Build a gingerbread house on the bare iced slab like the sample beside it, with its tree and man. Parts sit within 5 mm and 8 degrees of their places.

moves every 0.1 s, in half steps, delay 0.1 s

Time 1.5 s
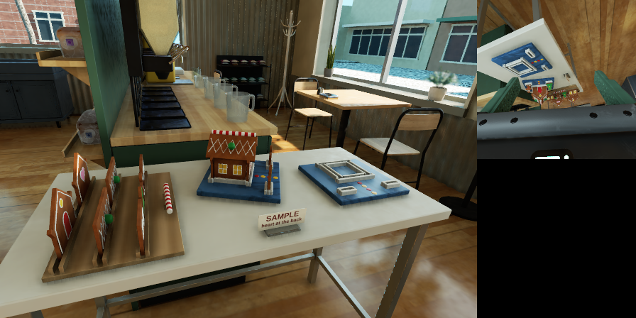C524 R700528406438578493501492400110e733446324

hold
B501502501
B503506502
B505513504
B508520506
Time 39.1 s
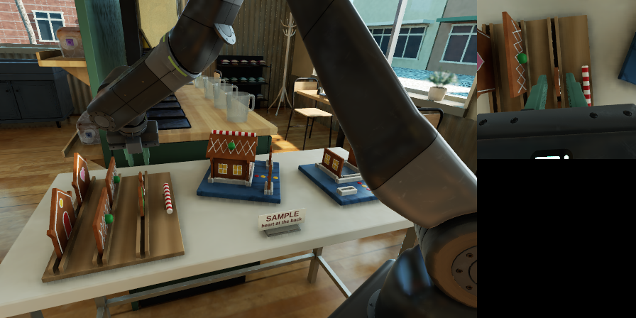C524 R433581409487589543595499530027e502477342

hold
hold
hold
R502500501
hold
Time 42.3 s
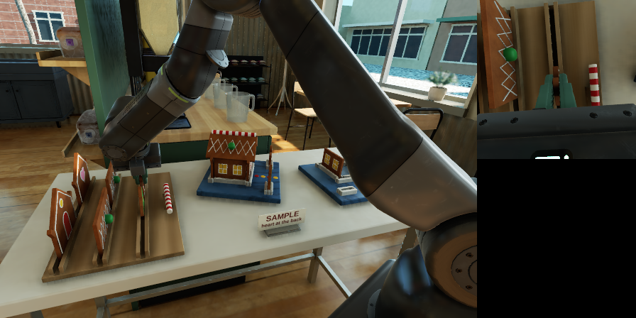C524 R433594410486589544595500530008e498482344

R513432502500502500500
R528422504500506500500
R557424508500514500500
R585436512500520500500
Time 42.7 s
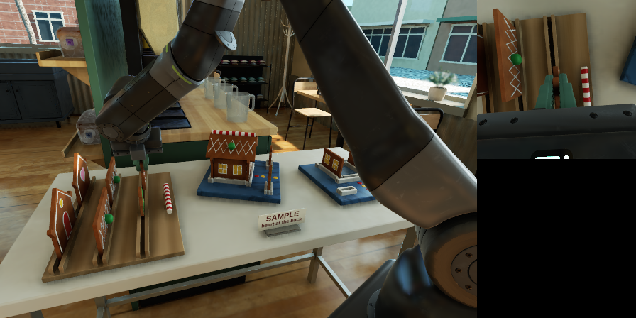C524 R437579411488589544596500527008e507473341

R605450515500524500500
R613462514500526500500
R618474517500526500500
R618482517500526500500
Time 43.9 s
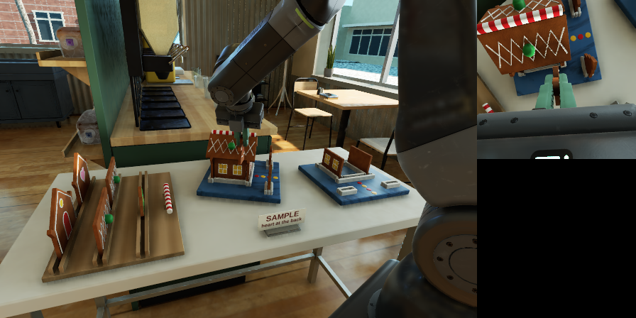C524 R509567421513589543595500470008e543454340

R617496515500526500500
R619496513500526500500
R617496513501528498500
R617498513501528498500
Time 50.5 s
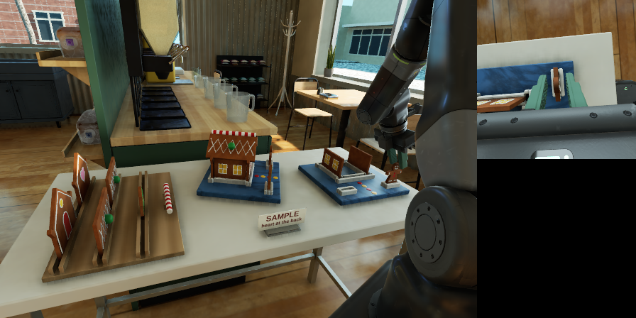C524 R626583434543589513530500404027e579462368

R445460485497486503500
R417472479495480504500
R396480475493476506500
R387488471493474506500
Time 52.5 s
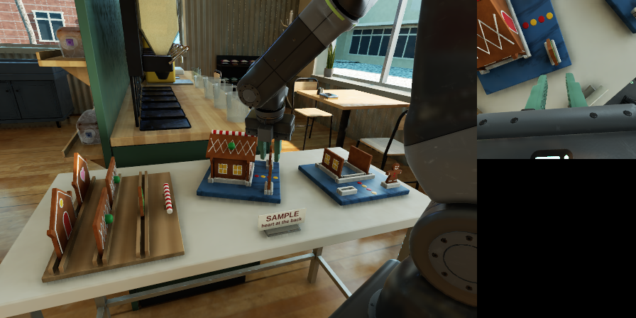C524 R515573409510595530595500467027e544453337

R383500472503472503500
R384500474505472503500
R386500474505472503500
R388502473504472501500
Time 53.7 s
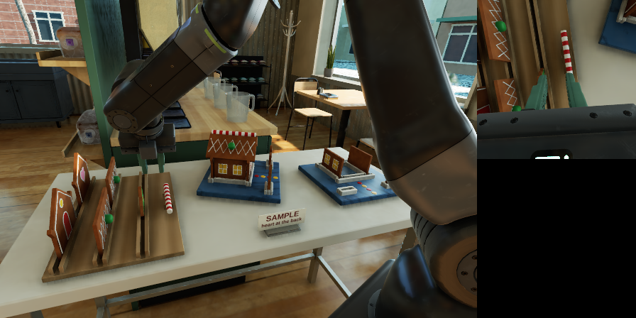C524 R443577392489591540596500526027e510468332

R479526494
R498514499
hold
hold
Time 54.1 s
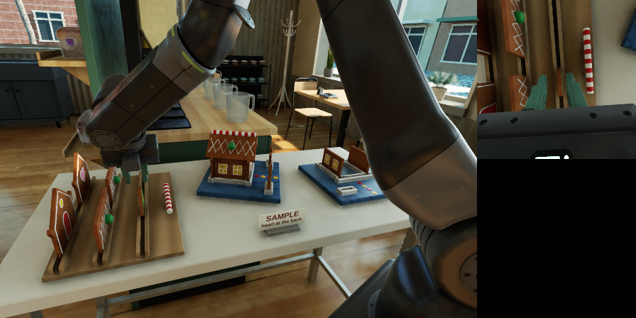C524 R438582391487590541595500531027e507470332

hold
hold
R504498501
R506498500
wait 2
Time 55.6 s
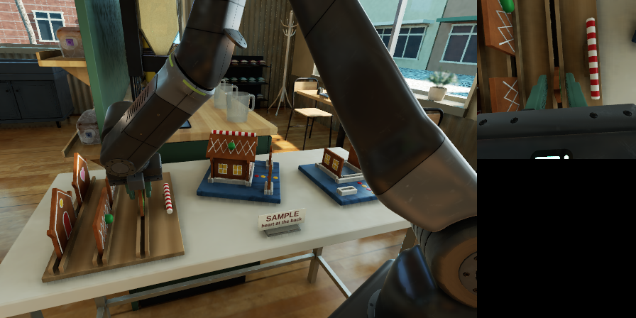C524 R439594391487590542595500530027e502475335

hold
hold
R502498499500500500480
hold
hold
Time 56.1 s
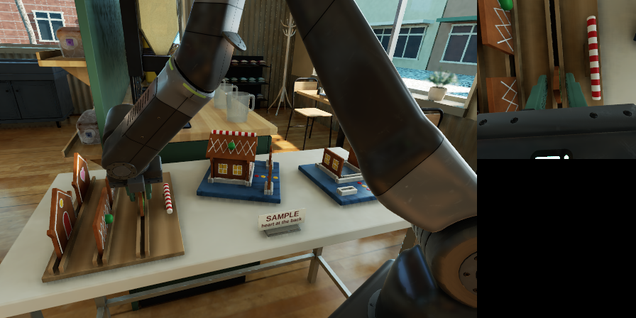C524 R439595391487590542595500530017e501476335

hold
hold
hold
R502480501
R504460501
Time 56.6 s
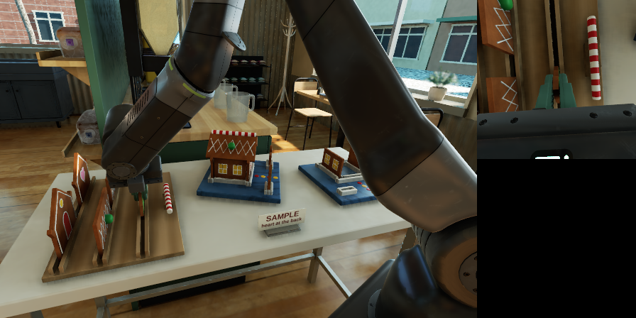C524 R439593391487590542595500531008e502475335

R508452500
R520454503500504500500
R545462510500514500500
R574468518500522500500
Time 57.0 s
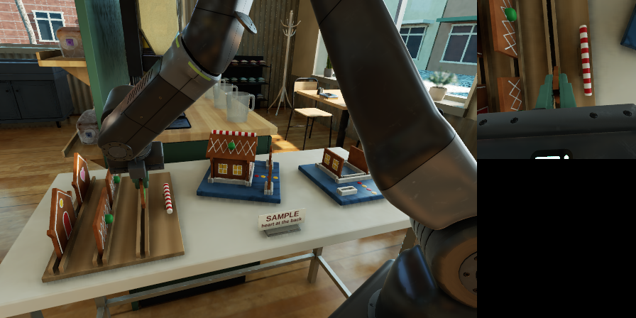C524 R442585392487590542596500528008e506471334

R597476523500528500500
R607482524500532500500
R611486523500534500500
R611488523500534500500
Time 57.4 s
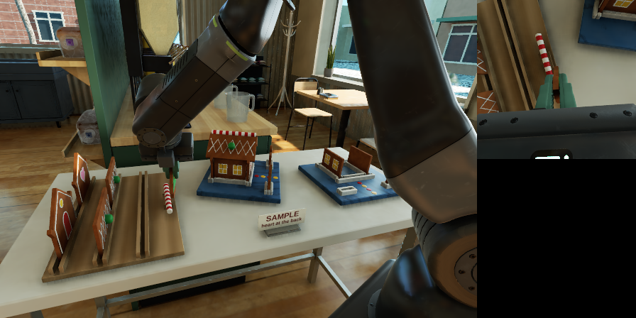C524 R462581397496590544600501508008e516464334

R612492525500534500500
R612494525500534500500
R611494523501534498500
R611494523501534498500
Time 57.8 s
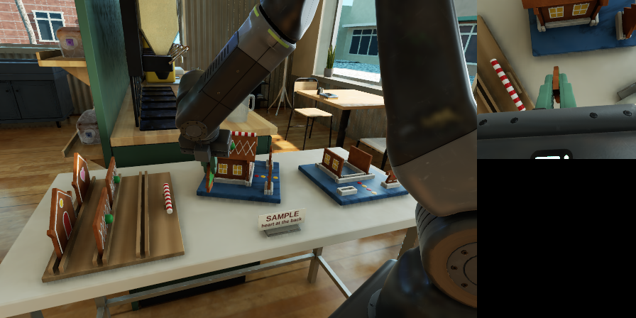C524 R485579402507590543598501483008e526459336

R611496523500534500500
R611498523500534500500
R611496521500534500500
R609496522499534498500
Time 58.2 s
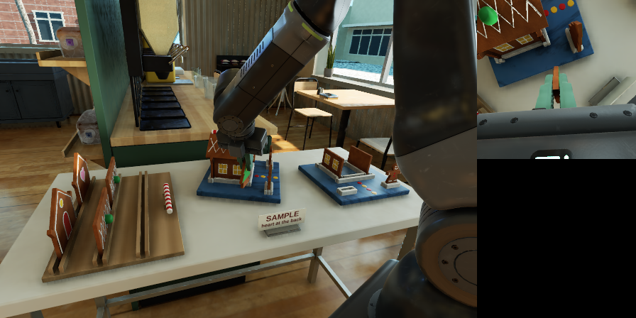C524 R512579407519590539590501456008e537455339

R609496522499534498500
R609498522502534499500
R611498521502534499500
R609498522500534500500
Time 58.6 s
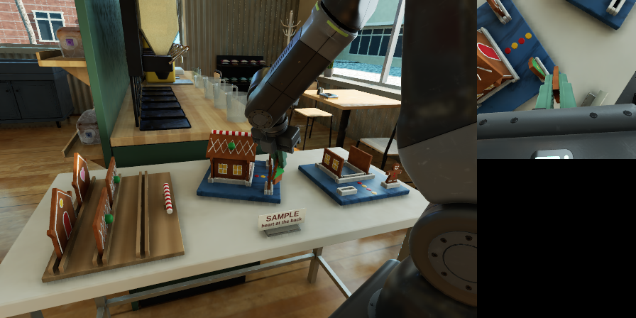C524 R535578412528590534576501435008e545454342

R609500522499534498500
R609500522499534498500
R608502520502534499500
R606504521502532499500
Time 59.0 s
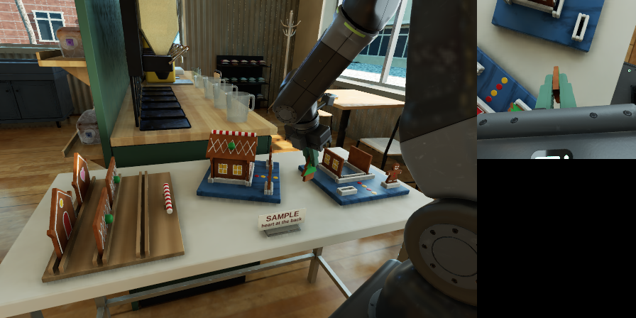C524 R555578416535590526560500420008e550454346

R606508521499532498500
R604512521499532498500
R593518518499530498500
R575522515502524499500
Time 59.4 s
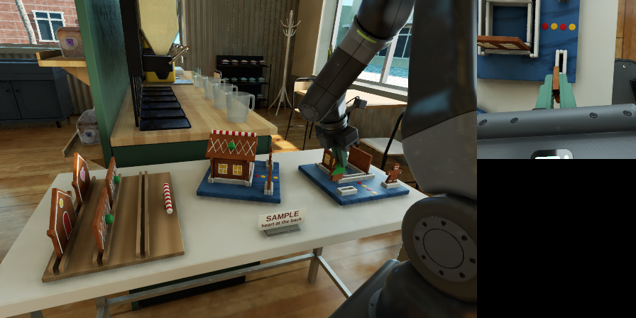C524 R580581421541590516537500407008e559456356

R547526509502516499500
R520524504
R504514501
R499504498
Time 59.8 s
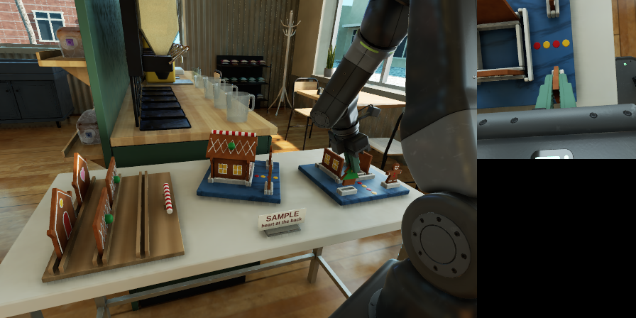C524 R586586422542590513530500405008e561459362

hold
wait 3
R498500499
R497500497
hold
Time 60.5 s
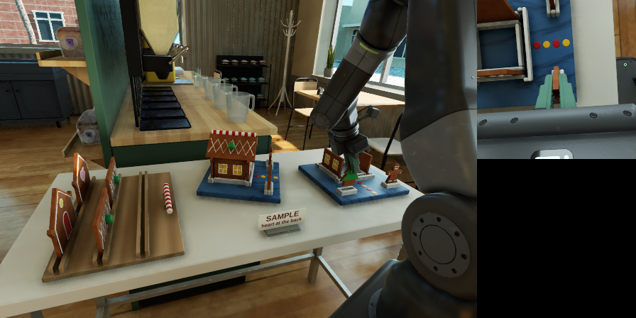C524 R586587422542590514530500405008e560459362

hold
R499498498
hold
R499500498
R499506498500502500500
R501510496
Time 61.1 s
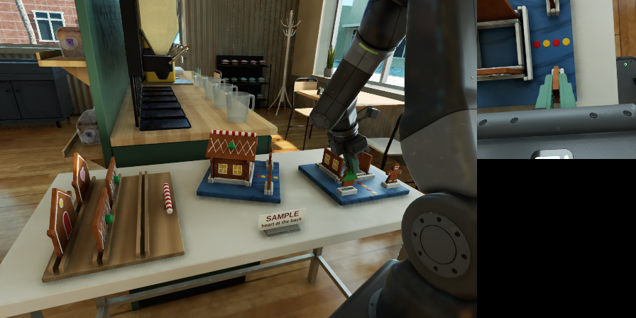C524 R586587422542590513530500405008e560459362

R499510498
R499510498
R499510498
R501510498
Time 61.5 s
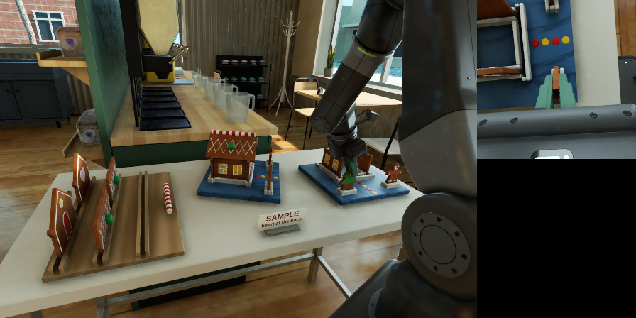C524 R586590422542590513529500404008e560461364

R501510498
R499498498
hold
hold
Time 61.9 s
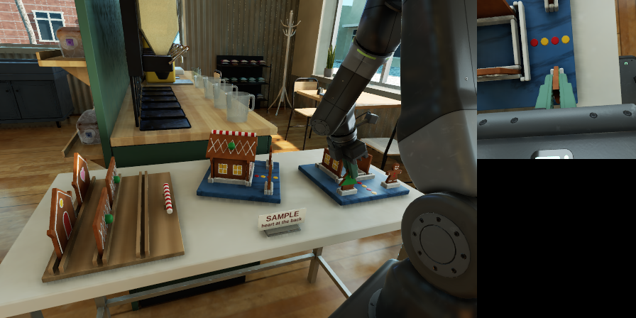C524 R586590422542590513529500404008e560461365

hold
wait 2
R501494498
R501486498
R501484498
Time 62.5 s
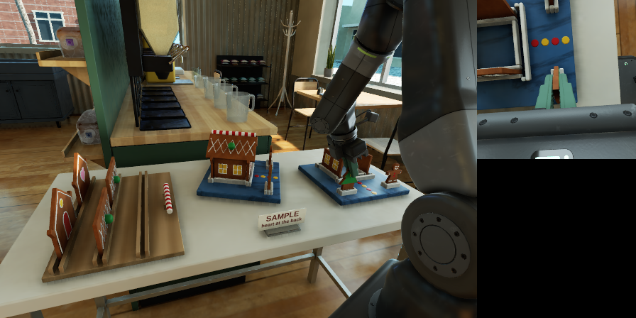C524 R586588422542590513529500404008e560460363

R499486496
R499492498499500498500
R499496498
hold
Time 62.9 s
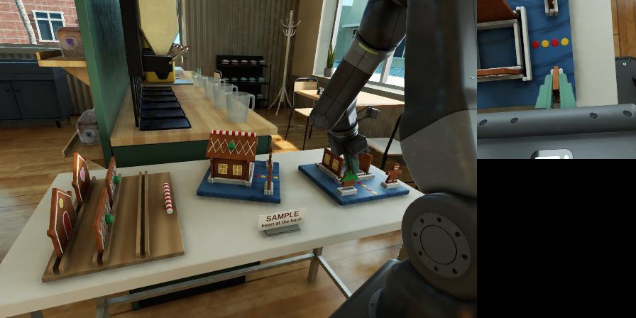C524 R586587422543590513529500404008e560459362

hold
R501500498
R501506498502500501500
R499510498
R499510498
R500510500
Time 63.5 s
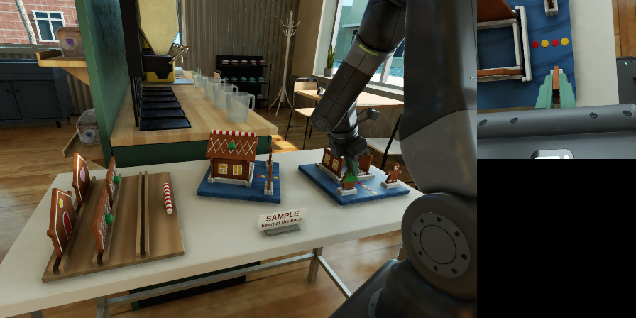C524 R586588422542590514529501404008e560460363

R499510498
R499508498
R499508498
R499510498
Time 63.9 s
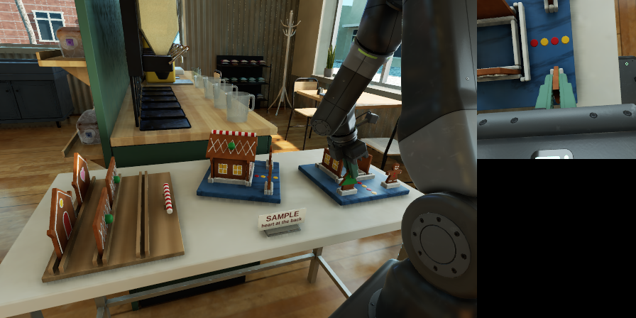C524 R586590422542590514529501404008e560461365

R499510498
R499508498
hold
hold
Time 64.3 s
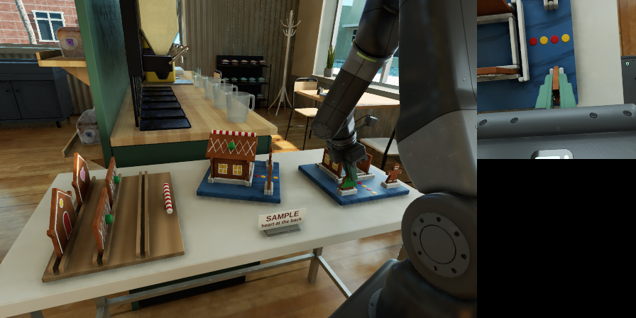C524 R586593422542590514529501404008e560462367

hold
R499498498500500500519
hold
hold
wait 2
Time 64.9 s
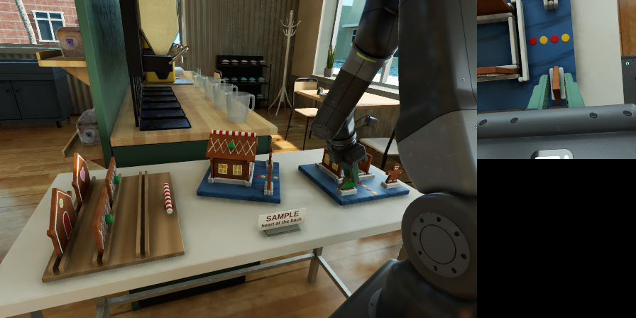C524 R586593422542590513529501404027e560462367

hold
hold
hold
hold
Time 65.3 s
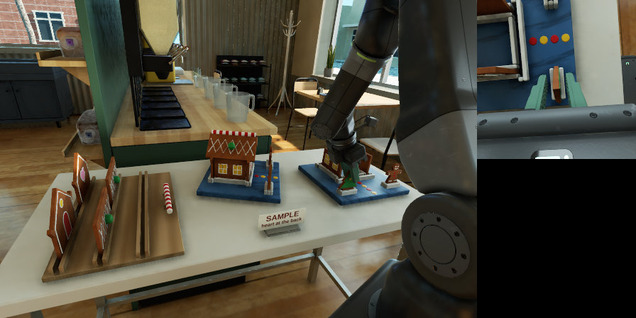C524 R586593422542590514529501404027e560462367

hold
hold
hold
hold
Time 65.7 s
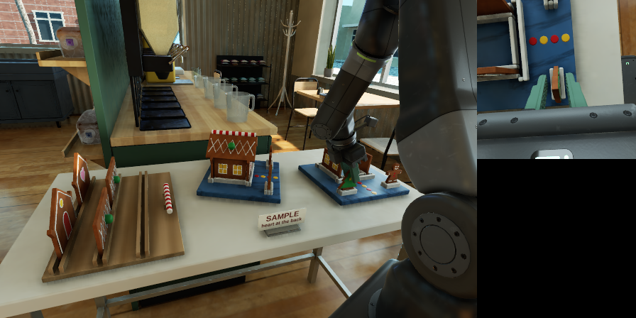C524 R586593422542590514529501404027e560462367

hold
hold
hold
hold
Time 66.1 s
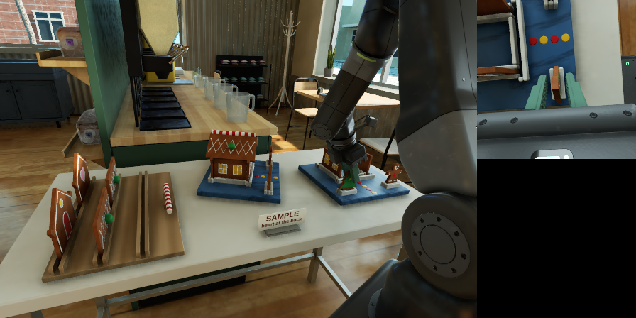C524 R586593422542590514529501404027e560462367

hold
hold
hold
R501478498
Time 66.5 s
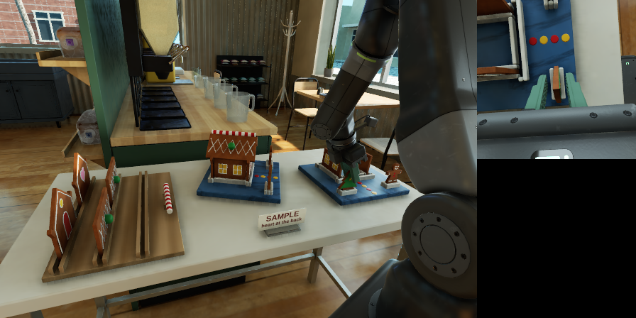C524 R586593422542590514529501404027e560462367

R501458498
R499440498
R495434497
R479440492498494501500
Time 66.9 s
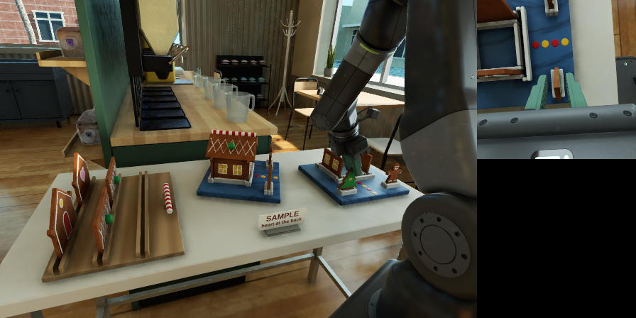C524 R586585422542590514529501404027e561458360

R458454485497490503500
R428468476497482503500
R405474468495476504500
R394478465495474506500
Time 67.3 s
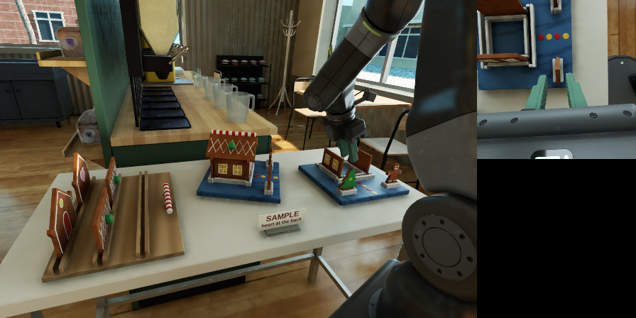C524 R574574418539591516539499408027e558453346

R392482466495474506500
R389486464495472506500
R389488464495472506500
R389490464495472506500
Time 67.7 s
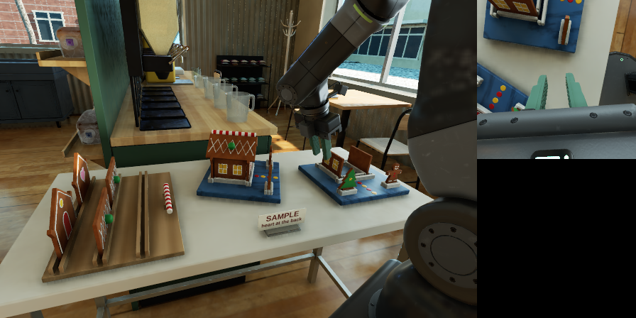C524 R551570411532593520557498418027e554451338

R389492464495472506500
R389492464497472505500
R389492464497472505500
R388492467499472504500
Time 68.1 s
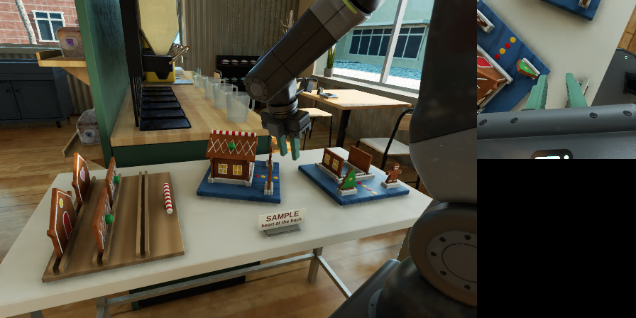C524 R528569403525594524572498431027e548451333

R387494465499472504500
R389494464499472504500
R390494466499472504500
R388492467501470504500
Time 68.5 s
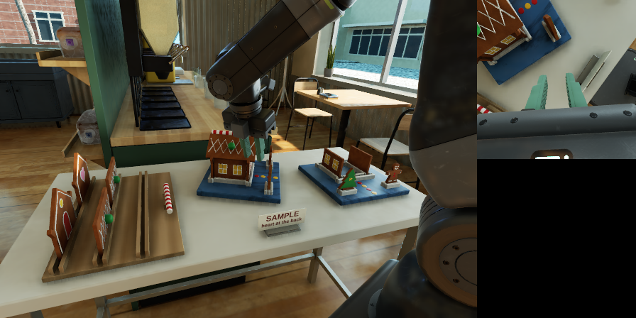C524 R504567396518594528585500447027e541452330

R387492465501470504500
R389494464501472504500
R390494466503472503500
R390492466502472501500
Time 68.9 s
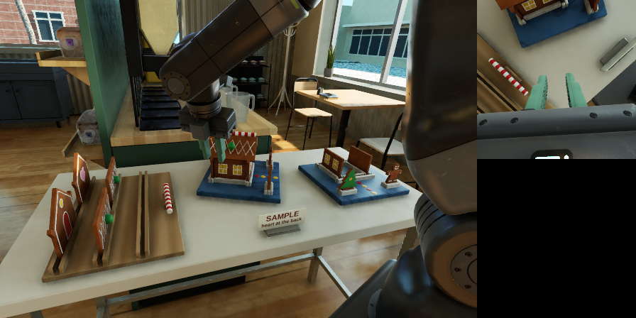C524 R480566389510594532594502466027e532455328

R392492466502472501500
R392492466504472501500
R392492466504472501500
R392492466505472503500
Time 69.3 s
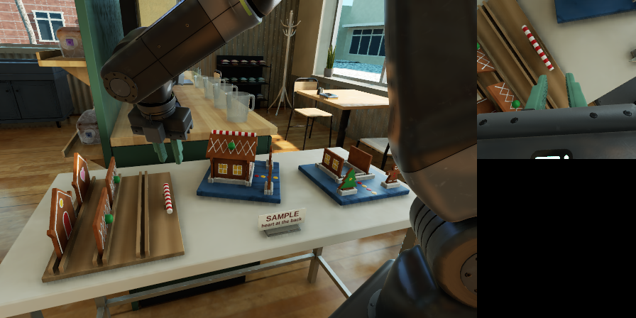C524 R459564383504593535599502484027e524458326

R392494466505472503500
R392496466506472500500
R392498466508472500500
R392500466508472500500
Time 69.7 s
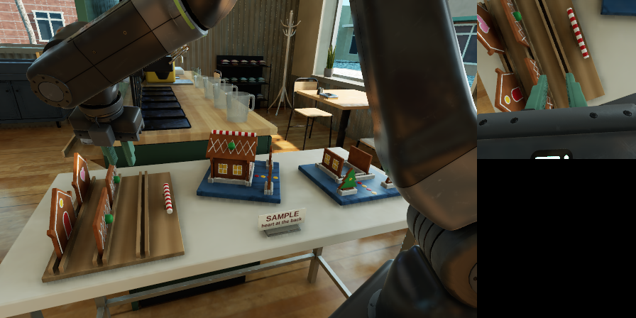C524 R432563374495592540600502507027e509467322

R396504466506472500500
R405510470506476500500
R421516473506480500500
R451524483504486501500
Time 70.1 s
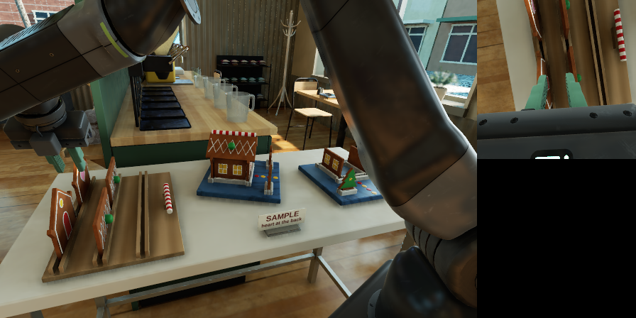C524 R410565368488590543597500526027e497476319

R479524494
R498514499501498502500
hold
hold
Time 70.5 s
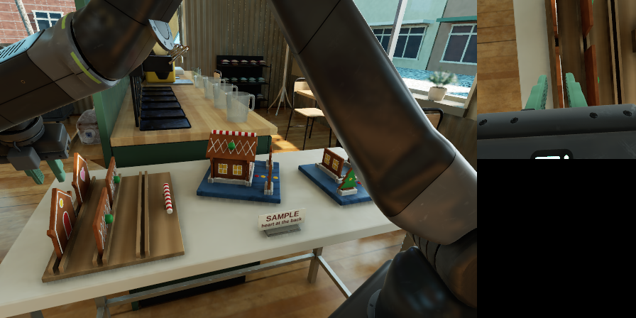C524 R406569366486589543595500530027e494479319

hold
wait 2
R504498501
R506498500
hold
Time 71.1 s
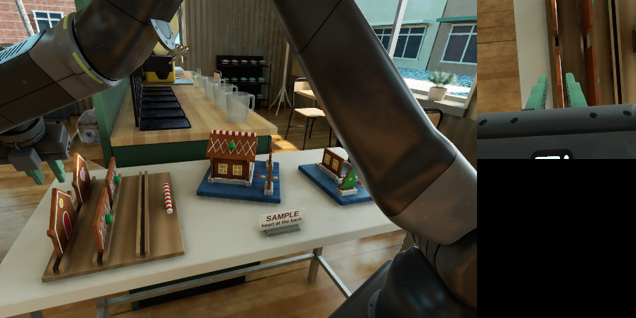C524 R406570366486589543595500530027e495479319

hold
hold
R502512501
R502528501
R502542501499500498500
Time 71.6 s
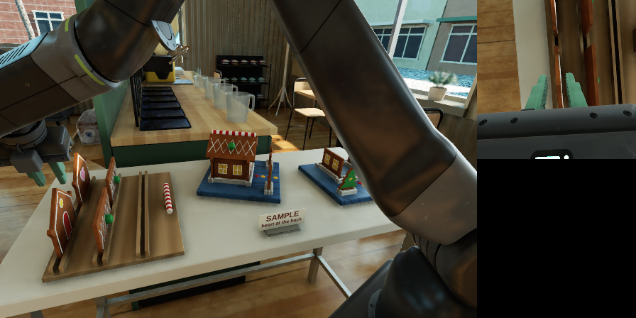C524 R406572366486589543595500530027e494480319

R502544499
R504540499
R504530501
R504518501
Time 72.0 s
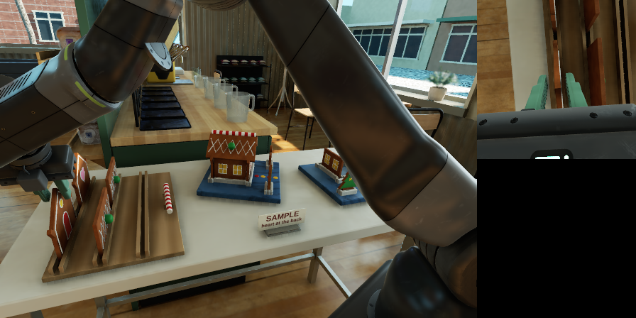C524 R406581366487589543595500530027e491483320

hold
hold
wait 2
R502496499501500502480
hold
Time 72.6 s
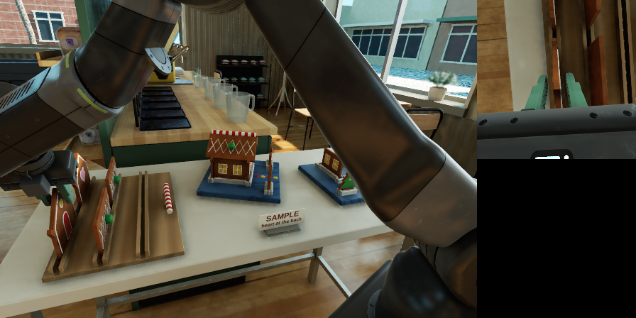C524 R406582367486589543595500530027e490483320

R502498499500500500500
hold
hold
hold
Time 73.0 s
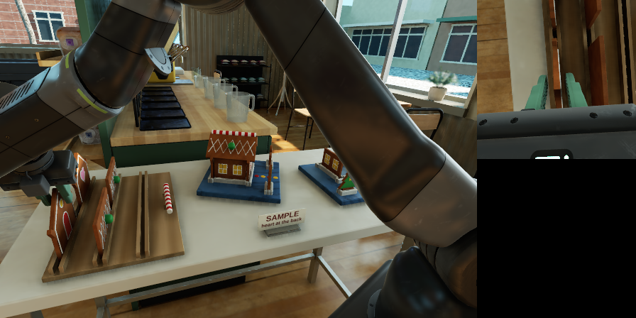C524 R406582367487589543595500530019e490483320

hold
hold
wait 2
R502478499
R504454499
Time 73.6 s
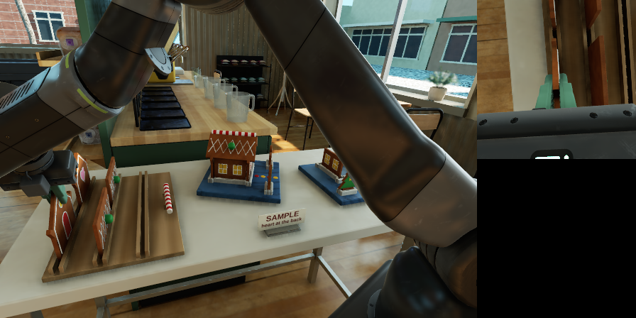C524 R406581367487589543595500530008e491483320

R511424503500502500500
R523408508500504500500
R545406518500510500500
R568416526500516500500
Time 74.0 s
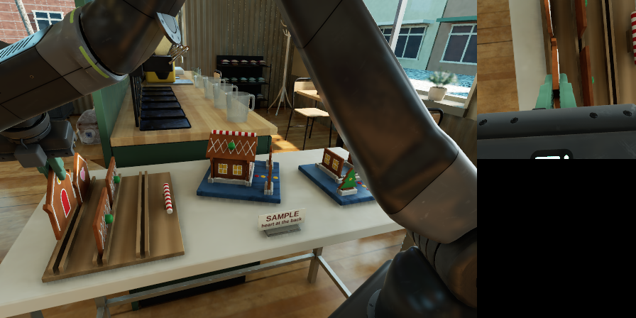C524 R411564368488589544596500527008e499475319

R587434534500520500500
R599450539500522500500
R606466541500524500500
R609474543500526500500
